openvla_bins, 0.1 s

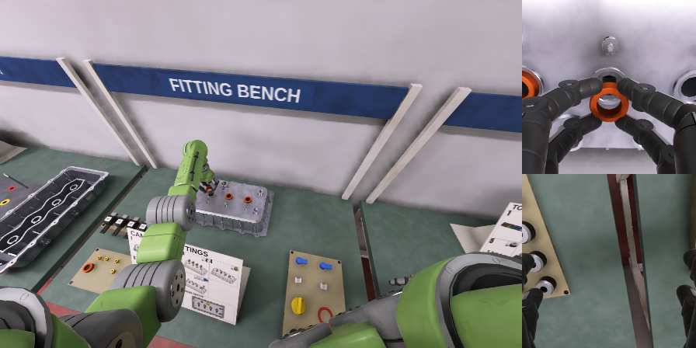R 485 379 527, 0 66 75, -93 -27 24, 126, tips 18 -74 147, 18 74 147, -18 74 147, -18 -74 147. L -261 74 877, 0 66 75, -98 -16 13, 12, tips 19 14 146, 18 -14 145, -18 -14 146, -18 14 146. Base. Head -4 48. Camera 813, 0 -67 -75

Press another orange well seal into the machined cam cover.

128 128 128 128 128 128 255 128 128 128 128 128 128 128 128 128 128 128 128 128 129 129 128 128 128 0 128 128 128 128 128 128 128 127 128 128 128 128 128 128 128 128 128
